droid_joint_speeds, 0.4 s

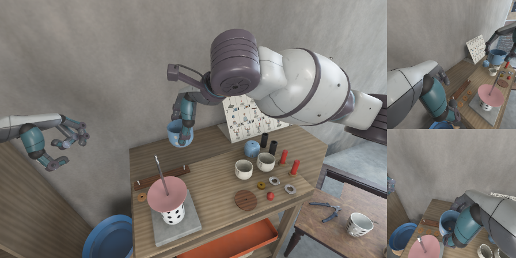R joints 78 32 -54 112 37 -96 90, 737 -33 361, 16 35 -92, 91 -41 0, 64, tips 22 15 153, 34 99 154, 9 100 154. L joints 82 28 -31 56 84 -93 -22, 855 234 348, -30 -29 -91, -69 73 -1, 29, tips 24 -24 133, 24 -92 135, 9 -54 93. Torso joints 535. Camera 374 142 652, 69 -41 -59, -57 -82 -10

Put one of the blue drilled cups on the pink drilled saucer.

[0.25, -0.43, -0.16, -0.11, -0.12, -0.46, 0.42, 0.59, 0.000, 0.000, 0.000, 0.000, 0.000, 0.000, 0.000, 0.000, 0.000, -0.01, 0.00, 0.00, 0.00, 0.00, 0.00, 0.00, 0.76, 0.000, 0.000, 0.000, 0.000, 0.000, 0.000, 0.000, 0.000, 0.000, 0.002]
